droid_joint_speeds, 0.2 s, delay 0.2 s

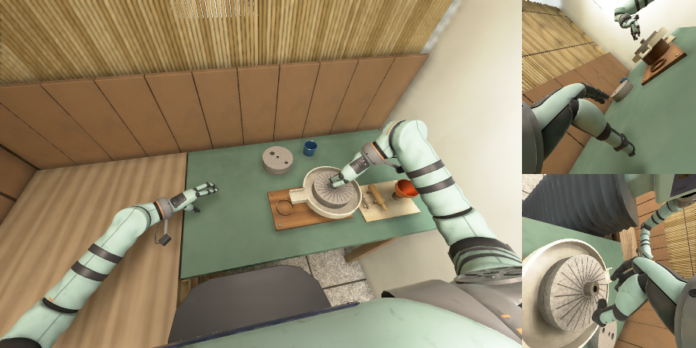R joints 11 49 3 109 133 -118 -59, 375 -301 142, 35 17 -92, -46 89 -1, 26, tips 13 13 90, 13 66 92, 5 37 62. L joints 9 39 -27 106 99 -37 -47, 418 109 63, 29 -50 -82, -41 71 -58, 81, tips 13 10 103, 18 -89 104, 3 -89 105. Torso joints 312. Base. Camera 98 -14 612, 58 -11 -81, -17 -98 1

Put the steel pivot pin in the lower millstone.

[0.00, 0.00, 0.00, 0.00, 0.00, 0.00, -0.01, 0.68, 0.003, 0.000, 0.005, 0.004, 0.001, 0.006, 0.000, 0.000, 0.000, 0.00, 0.00, 0.00, 0.00, 0.00, 0.00, 0.00, 0.00, 0.000, 0.000, 0.000, 0.000, 0.000, 0.000, 0.000, 0.000, 0.000, 0.000, 0.000, 0.000, 0.00]
